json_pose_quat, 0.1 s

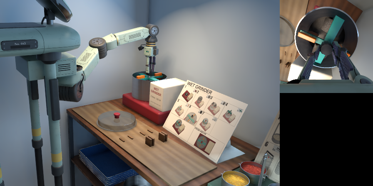R 838 184 1022, 0 1 -100, 90 43 1, 38. Base. Camera -265 -1237 1479, 56 76 -33, 82 -58 4
{"arm": {"position": [0.838, 0.184, 1.022], "rotation": [0.001, -0.534, -0.845, -0.004], "gripper": 0.038}, "base": [0.000, 0.000, 0.000]}

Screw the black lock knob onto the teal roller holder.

{"arm": {"position": [0.839, 0.183, 1.018], "gripper": 0.028}}
